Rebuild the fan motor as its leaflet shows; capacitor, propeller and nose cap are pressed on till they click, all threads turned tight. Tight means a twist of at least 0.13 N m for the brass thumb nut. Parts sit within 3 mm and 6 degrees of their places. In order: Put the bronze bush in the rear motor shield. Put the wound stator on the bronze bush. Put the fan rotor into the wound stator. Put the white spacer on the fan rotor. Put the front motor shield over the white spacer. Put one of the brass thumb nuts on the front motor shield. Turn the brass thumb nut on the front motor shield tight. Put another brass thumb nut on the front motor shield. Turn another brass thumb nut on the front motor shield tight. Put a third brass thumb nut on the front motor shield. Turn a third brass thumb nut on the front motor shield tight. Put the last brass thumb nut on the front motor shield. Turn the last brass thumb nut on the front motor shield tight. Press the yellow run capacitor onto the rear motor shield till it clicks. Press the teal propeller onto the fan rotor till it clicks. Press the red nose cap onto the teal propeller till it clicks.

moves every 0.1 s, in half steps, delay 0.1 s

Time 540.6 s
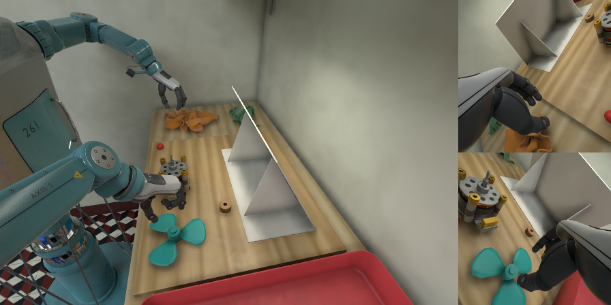C537 R466606333500600500583500556032t515514624i515579625m506543574e435537249 L445595456501600500402501519032t515477624i524430625m506430625e359531497

L502500499501500502500
hold
hold
Rt500499500i500502500
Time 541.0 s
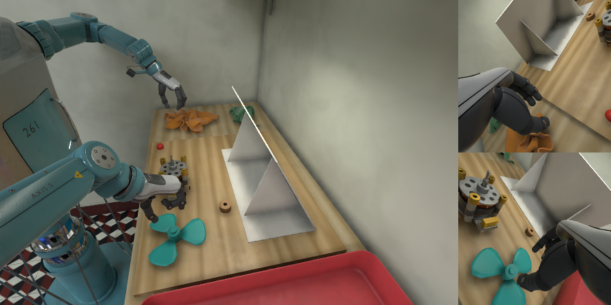C537 R466606333500600500583500556032t515514624i515579625m506543574e435537249 L445595456500600500402500519032t515477624i524430625m506430625e360531497

Rt500494501i502508501m499501511
Rt500484501i504517501m498515535
Rt501478499i507522499m499537547
Rt501480498i506516499m501558539
Ri505511498m502546518
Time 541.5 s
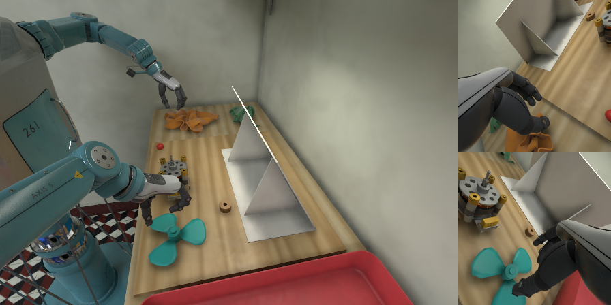C537 R466606333500600500583500556080t515494624i521602625m505575622e435537249 L445595456500600500402500519032t515477624i524430625m506430625e360531497

Rm502528503
Rm501513499
hold
Rm500504500
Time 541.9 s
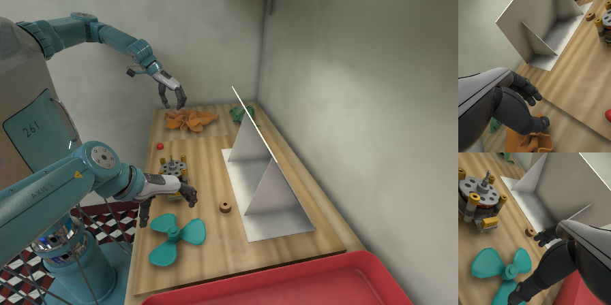C537 R466606333500600500583500556096t515488623i524606624m507604625e435537249 L445595456500600500402500519032t515477624i524430625m506430625e360531497

hold
R500504500t500505501i500491501m500494500
R500508500t500511501i500486501m500488500
R500512500t500513501i500486501m500488500
R502514499t500513500i500488500m500488500
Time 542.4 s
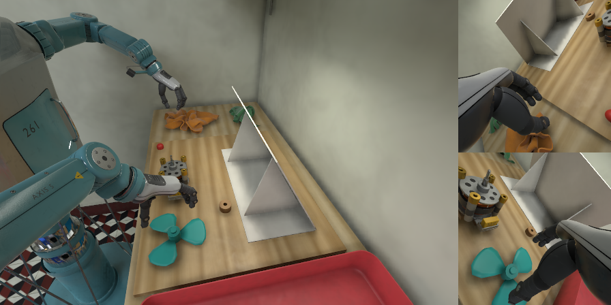C537 R466606333500600500583500556092t516493624i524598625m507601625e436538249 L445595456500600500402500519032t515477624i524430625m506430625e360531497

R502514499t499512500i500488500m500488500
R500514500t499513500i500489500m500488500
R500512500t500512500i500495500m500488500
R500512500t500504500i500495500m500495500
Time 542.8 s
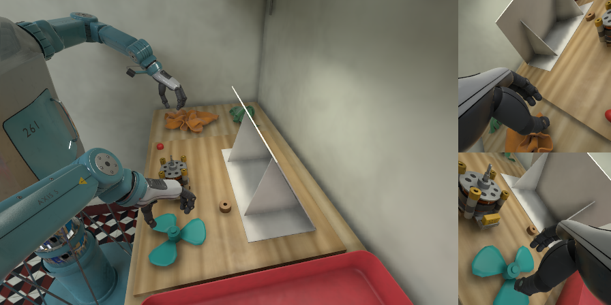C537 R466609333500600500583500556061t515508624i524582625m507586625e436539250 L445595456500600500402500519032t515477624i524430625m506430625e360531497

R500514500t500503500m500495500
R500514500500498500500i500499500m500499500
R500512500t501510499i500496500m500494499
R500512500t501500500i500499500m500499500
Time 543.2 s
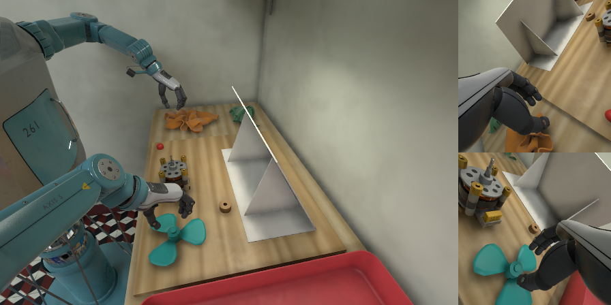C537 R466612333500600500583500556049t515514624i524578625m507578625e436541250 L445595456500600500402500519032t515477624i524430625m506430625e360531497

R500514500t501509499i500494499m500494499
R500514500t500497500i500501500m500501500
R500512500i500501500
R502512499
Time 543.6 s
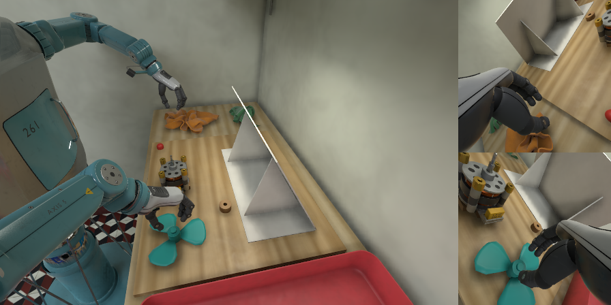C537 R466615333500600500582500557039t516521624i524574625m507574625e436542251 L445595456500600500402500519032t515477624i524430625m506430625e360531497

R502514499
R500514500
R500510500
hold
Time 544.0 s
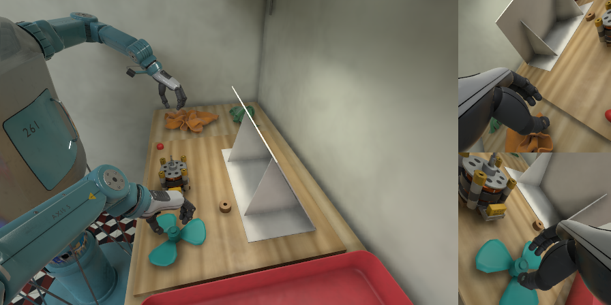C537 R466618333500600500582500557045t515517624i524577625m507577625e436544251 L445595456500600500402500519032t515477624i524430625m506430625e360531497

hold
hold
R500514500
R500530500e506510510
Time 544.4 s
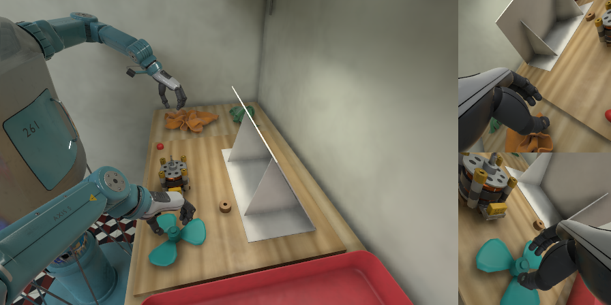C537 R466619333500600500582500557045t515517624i524577625m507577625e436544251 L445595456500600500402500519032t515477624i524430625m506430625e360531497

R500536500
R500530500
R499520498
hold
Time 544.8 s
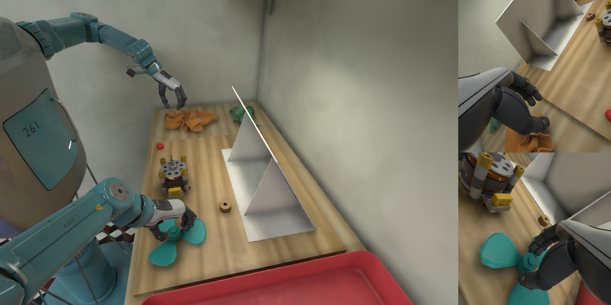C537 R466626333500600500582500557045t515517624i524577625m507577625e437546253 L445595456500600500402500519032t515477624i524430625m506430625e360531497

hold
hold
R500500500498510501500
R500498500500520500500
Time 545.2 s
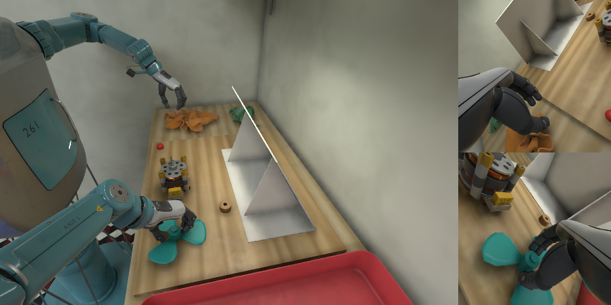C537 R466626333500600500583500556046t515517624i524577625m507577625e437547253 L445595456500600500402500519032t515477624i524430625m506430625e360531497

R500498500500526500500
R500496500500532500500
R500498500500536500500
R500500500499536498500
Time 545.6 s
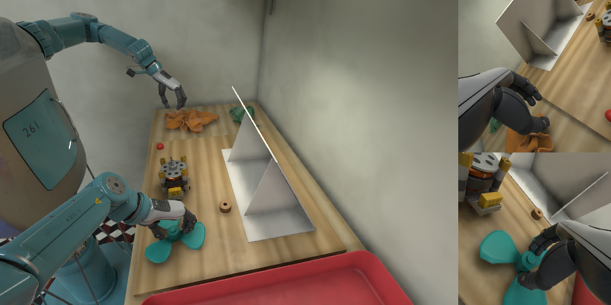C537 R466625333500600500593500537045t515517624i524577625m507577625e438550255 L445595456500600500402500519032t515477624i524430625m506430625e360531497

R498502501499534498500e517514525
R498502501500534500500
R500502500500528500500
R500502500500520500500
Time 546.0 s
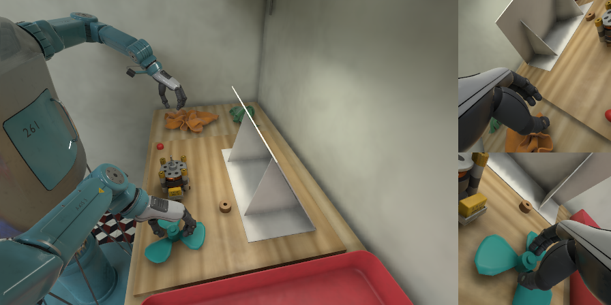C537 R466626333500600500599500512045t515517624i524577625m507577625e441553259 L445595456500600500402500519032t515477624i524430625m506430625e360531497

hold
R500500500498504501500
hold
R500500500500500500500
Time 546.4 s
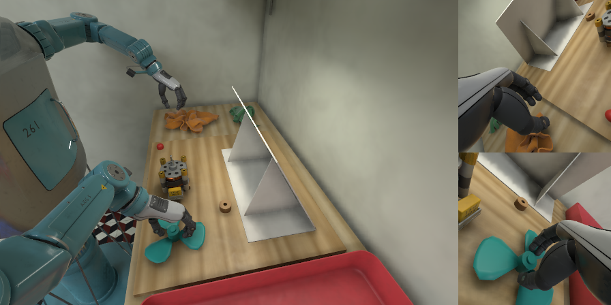C537 R466626333500600500600500505045t515517624i524577625m507577625e442555261 L445595456500600500402500519032t515477624i524430625m506430625e360531497

hold
hold
R498500504
R498500507
R498500507
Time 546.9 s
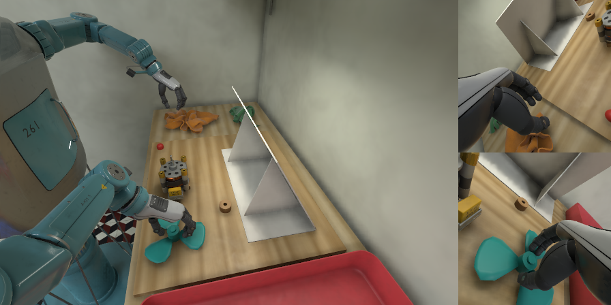C537 R466626334500600500600500506045t515517624i524577625m507577625e442555262 L445595456500600500402500519032t515477624i524430625m506430625e360531497

hold
hold
hold
Rt500505500i500495500m500496500
hold
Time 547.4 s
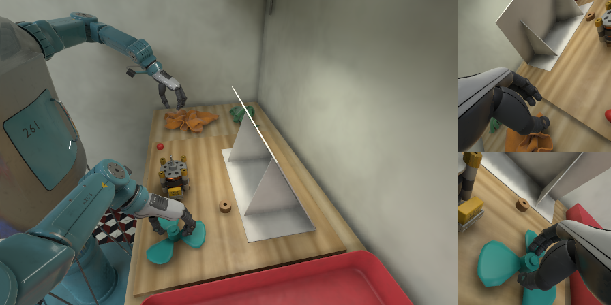C537 R466626334500600500600500505045t515517624i524577625m507577625e442555262 L445595456500600500402500519032t515477624i524430625m506430625e360531497

Ri500495500m500496500
Rt500504500i500495500m500496500
Ri500495500m500496500
Rt500503500i500495500m500496500
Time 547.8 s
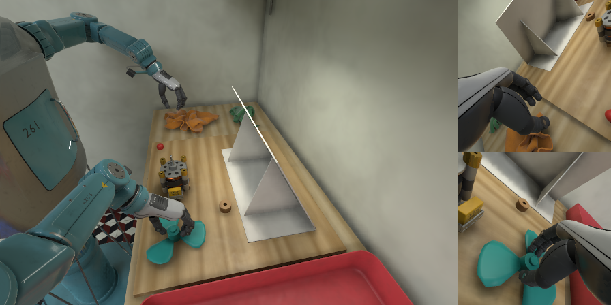C537 R466626334500600500600500505034t516522624i524571625m507571625e442555262 L445595456500600500402500519032t515477624i524430625m506430625e360531497

Rt499503500i500495500m500496500
Rt499503500i500495500m500496500
Rt500503500i500495500m500496500
Ri500498500m500499500
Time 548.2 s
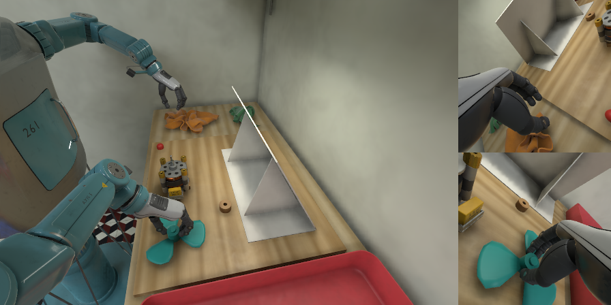C537 R466625334500600500600500505028t515524624i524566626m507567625e442555262 L445595456500600500402500519032t515477624i524430625m506430625e360531497

Rt501510498i499496499m500497499
Rt502517495i499493497m499494497
R499488498t501512497i499495498m499496498
R500462500t501513497i499493498m500494498
R500436506500498500500m500493498
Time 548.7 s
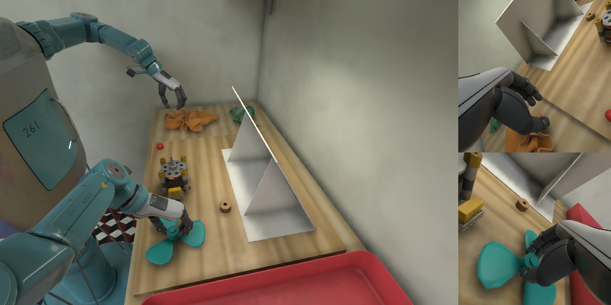C537 R465625334500600500600500505025t515527624i524566625m506567625e442555262 L445595456500600500402500519032t515477624i524430625m506430625e360531497

R499422514500494500500e513460499
R497420530500486500500e519458510
R494422548500478500500e524460521
R490430565500470500500
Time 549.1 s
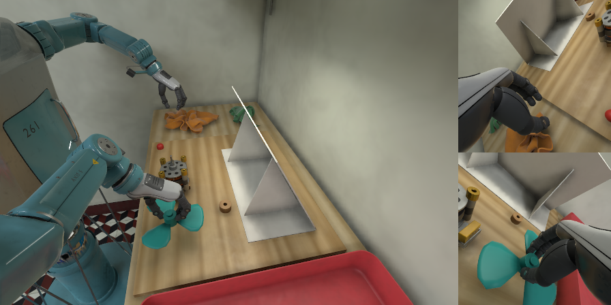C537 R465609337500600500599500511025t515526624i524565625m506566625e444548262 L445595456500600500402500519032t515477624i524430625m506430625e360532497

R486440576500464500500
R486450581498462501500
R486454584500462500500
R487454586500460500500e527468556
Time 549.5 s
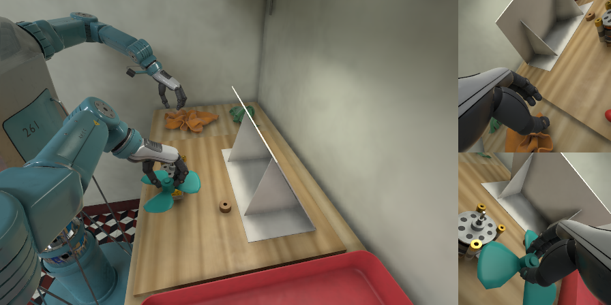C537 R462596352500600500594500535025t515526624i524565625m506566625e451542271 L445595456500600501402500519032t515477624i524430625m506430625e360531497

R487454586500460500500
R487460583500462500500t501513497i499493498
R486468581503462500500m500494498
R488492566503468500500t501514497i499492498m500493498
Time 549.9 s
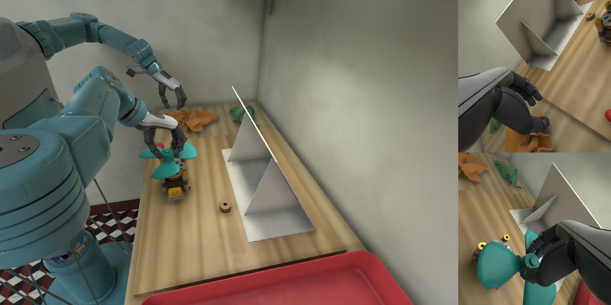C537 R459587371500600499580501560025t515526624i524565625m506566625e456536284 L445595456500600501402500519032t515477624i524430625m506430625e360531497

R494524539500482500500i499493498m500494498
R498534515500492500500t501515496i499492498m500493498e501516513
R498520504t501513497i499494498m500494498e500506503
hold
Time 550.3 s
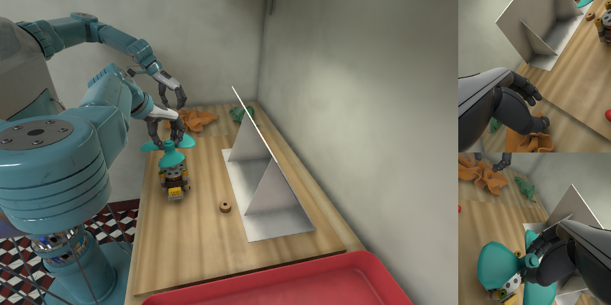C537 R458589380500600499569501572025t515526624i524565625m507566625e457537291 L445595456500600500402500519032t515477624i524430625m506430625e360531497

hold
R502500499
hold
hold
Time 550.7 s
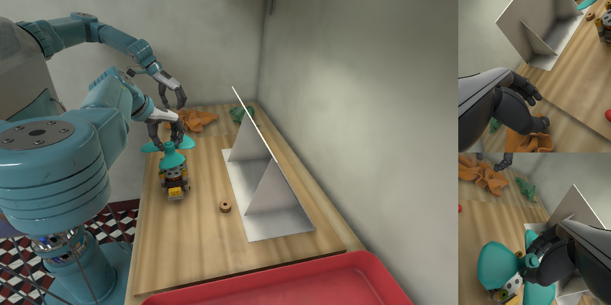C537 R458590381500600500569500573025t515526624i524565625m507566625e457537291 L445595456500600500402500519032t515477624i524430625m506430625e360531497

hold
R502500499
hold
R500500500
hold
R500500500500502500500
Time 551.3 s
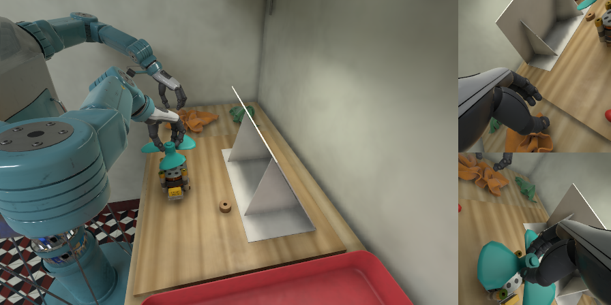C537 R458590380500600500569500572025t515526624i524565625m507566625e457537291 L445595456500600500402500519032t515477624i524430625m506430625e360531497

R500504500499508498500
R498506501497514497500
R497506503497518497500
R498508501496516498500
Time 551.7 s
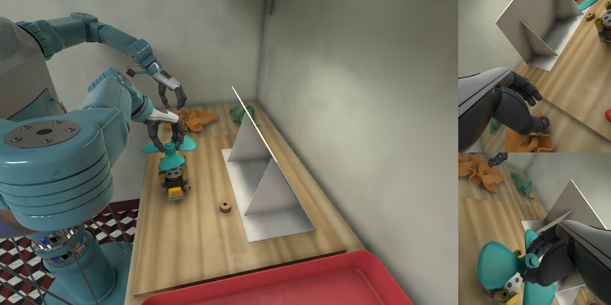C537 R458591380501600498574500567025t515526624i524565625m507566625e457538292 L445595456500600500402500519032t515477624i524430625m506430625e360531497

R500510500497510500500
R500514500
R500516500500502500500
R498516501
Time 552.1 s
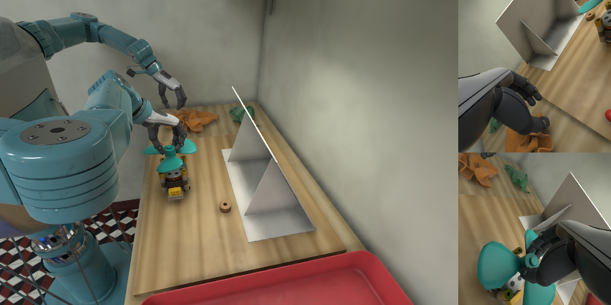C537 R458594380501600497578501562025t515526624i524565625m507566625e458539295 L445595456500600500402500519032t515477624i524430625m506430625e360531497

R500510500
hold
hold
hold
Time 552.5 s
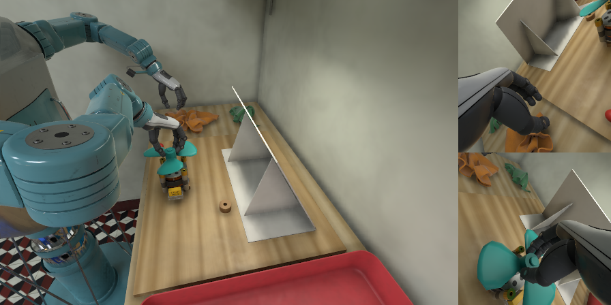C537 R458595380501600497578501562025t515526624i524565625m507566625e457541296 L445595456500600500402500519032t515477624i524430625m506430625e360531497

R500508500t502518495i499491498m499491497
R500514500t502519495
R500518500i498490498m499490497
R500518500m500490496
R499522498t503521494
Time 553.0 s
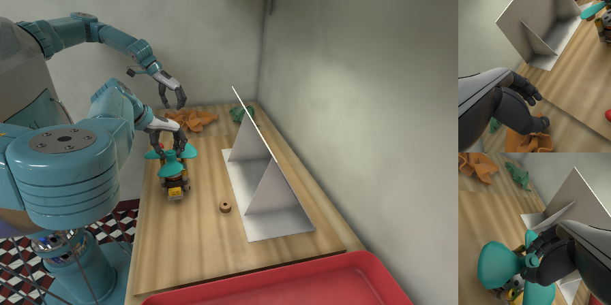C537 R458597381502600497578500562024t515526624i524564625m506566625e457542296 L445595456500600500402500519032t515477624i524430625m506430625e360531497

R499528498t503524493i498490497m500489496
R500530497t503526491i498488496m499488495
R499528496t502527491i498487496
hold
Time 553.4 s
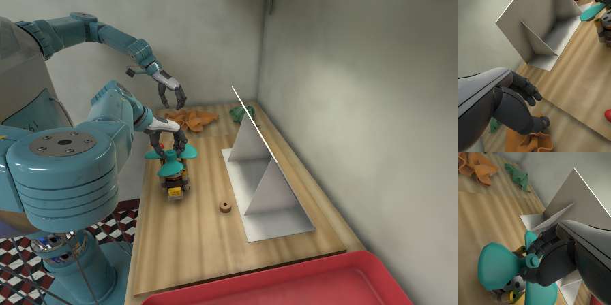C537 R458598381503600498578499562023t515526624i523563625m506565625e457543296 L445595456500600500402500519032t515477624i524430625m506430625e360531497

R499526496
R499520496
R499514496e501496504
R499510496
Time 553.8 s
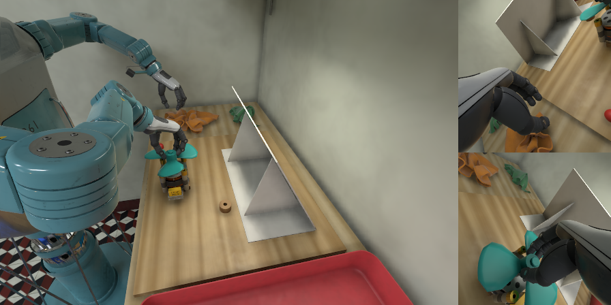C537 R458598381502600498579499562023t515526624i523563625m506565624e457543296 L445595456500600500402500519032t515477624i524430625m506430625e360531497

R499506496
hold
L500500500
hold
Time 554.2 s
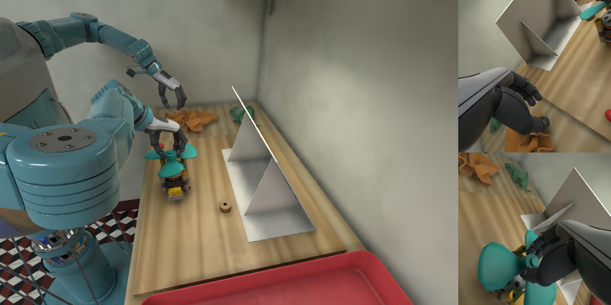C537 R458598381502600498578500562023t515526624i523563625m506565624e457542296 L445595456500600500402500519032t515477624i524430625m506430625e360531497

hold
R499502498
R499498498
R499496498
R499494498t502520494i499490497m500491497
hold
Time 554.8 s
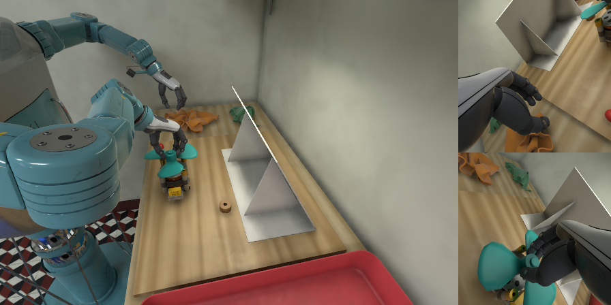C537 R458598381501600497578501562023t515526624i523563625m506565625e457542296 L445595456500600500402500519032t515477624i524430625m506430625e360531497

R500494500t502523493i499489497m500489496
Rt502526491i498488496m500488495
Rt502527491i498487496m500487495
hold
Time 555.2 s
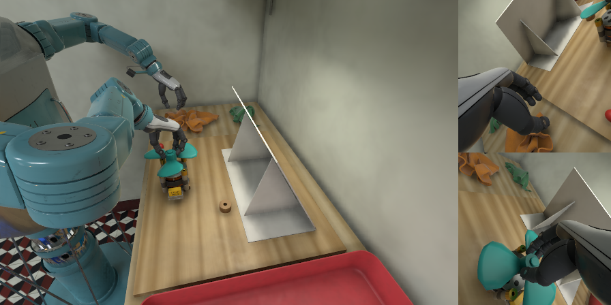C537 R458597381501600497578501562023t515526624i524563625m506565625e457541296 L445595456500600500402500519032t515477624i524430625m506430625e360531497

R500496500
hold
R500494500
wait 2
R500500500 L492512488500508500500t500503500i500496500m500496500
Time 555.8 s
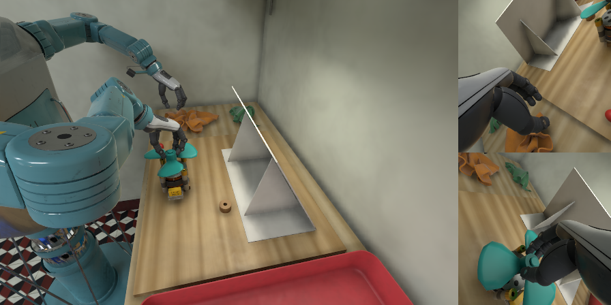C537 R458597381501600497578501562023t515527624i525563625m506566625e457541296 L445595456500600500402500519032t515477624i524430625m506430625e360531497

R500504500 L482526476500518500500t500505500i500494500m500494500
R500508500 L474538464500526500500
R499508498 L469548455498530501500
R499506498t502524492i497489496m500488495 L468552451498534501500
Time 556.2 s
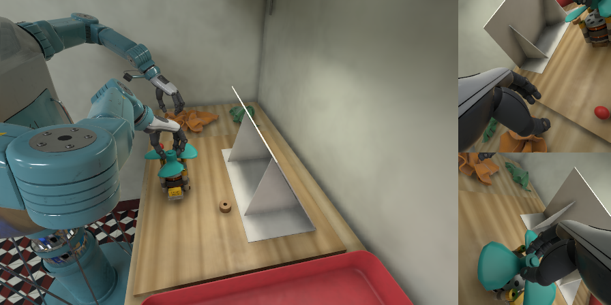C537 R458598381502600497578500562023t515526624i525563625m506565625e457542296 L442600452500600501405500530041t515481624i524425625m506425625e360532497

Rt502525492i497488496 L468552451499534498500
R499504498t503527490i497487495m499487494 L466552452499534498500
R499500498t503527491 L468548454500532500500
L476540463500526500500
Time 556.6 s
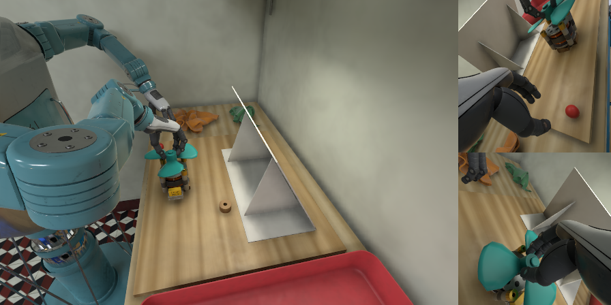C537 R458598381502600497578500562023t515526624i524563625m506565625e457542296 L435611441500600500415500553042t515481624i524424625m506424625e363535497

Rt502524492i498489496m500489495 L482528473500520500500
Rt502519495i498492498m501491497 L490514485
L496504495
Ri498491497
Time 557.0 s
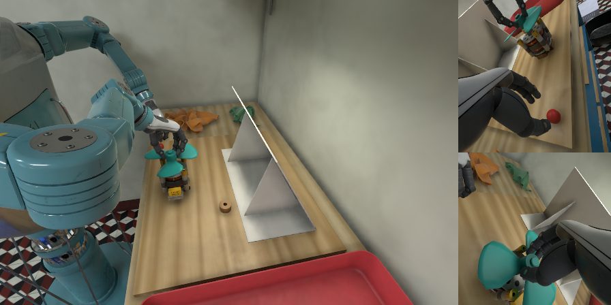C537 R458598381501600497578501562023t516526624i524563625m506565625e457542296 L430617435500600500424500565042t515482624i524424625m506424625e367536496

Rt501519494
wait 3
L500500500500502500500
hold
hold
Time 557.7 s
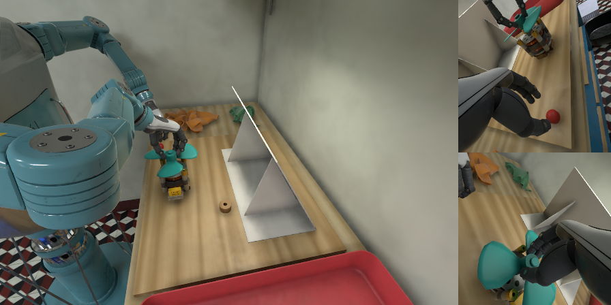C537 R458598381502600497578501562024t516526624i524563625m506565625e457542296 L430617435500600500424500565042t515482624i524424625m506424625e367536496

Rt501514496i499493498m500493497 L500514500
Rt500505499i500498499m500498499 L501528502
Rt500499500i500501500m500501500 L503532500
Rt500499500i500502500 L501530502
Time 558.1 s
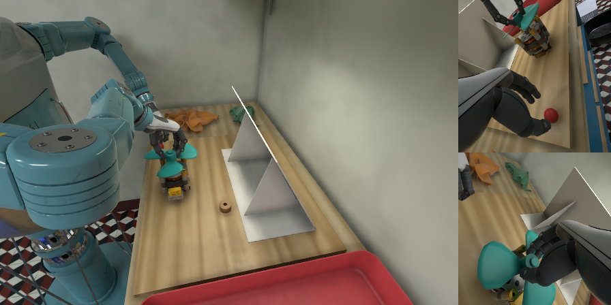C537 R458598381502600497579501562024t516525624i524563625m507565625e457542296 L430620435500600500425500566042t515482624i524424625m506424625e368537496

Rt500498500i500502500m500502500 L500528500
Rt500498500i500503500m500502500 L500526500
Rt500495500i500508500m500506500 L499524498
R500498500t500494500i499512501m500509500 L500522500
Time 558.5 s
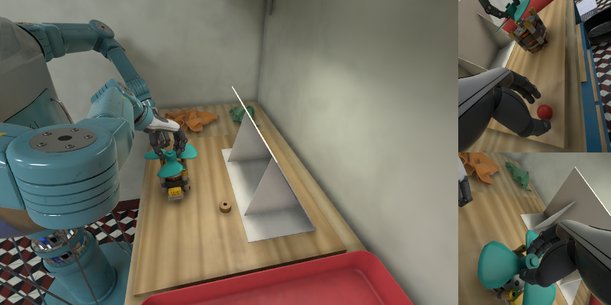C537 R458598381501600497578501562029t516523625i524565625m506568625e457542296 L431626436500600500425500566042t515482624i524424625m506424625e371539496

R500480500i499513501m500507500 L500512500
R500460497i500510500m500503500 L500504500
R504452483t500499500i500501500
R508456464i501497500
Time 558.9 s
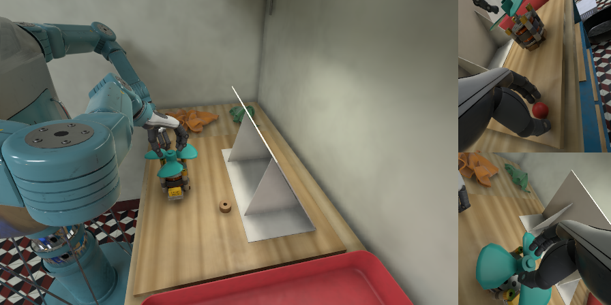C537 R458593380501600497578501562045t515518625i523579626m507576625e458540295 L431629435500600500425500566042t515482624i524425625m506424625e372541495

R517476435500502500500e488478428
R523494411e477486403
R525504398501502502500e464496388
R524504397501502502500e452498388
